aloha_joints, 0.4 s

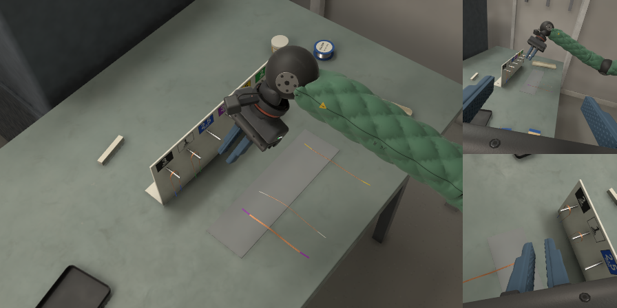R joints 31 57 -10 92 -96 86 -65, 809 -571 1001, 37 45 -81, 92 -29 26, 14. L joints 40 24 -20 112 -81 69 -36, 731 30 1189, 5 -99 -14, -100 -4 -5, 110. Torso joints 685. Camera 448 -118 1811, 36 -46 -82, -84 -54 -6
[0.702, 0.418, -0.346, 1.962, -1.406, 1.200, -0.625, 1.00, 0.547, 0.993, -0.179, 1.601, -1.682, 1.499, -1.140, 0.13, 0.685]

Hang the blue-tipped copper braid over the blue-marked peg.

[0.702, 0.419, -0.346, 1.967, -1.407, 1.198, -0.621, 1.00, 0.749, 0.875, -0.347, 1.374, -1.786, 1.605, -1.329, 0.09, 0.684]
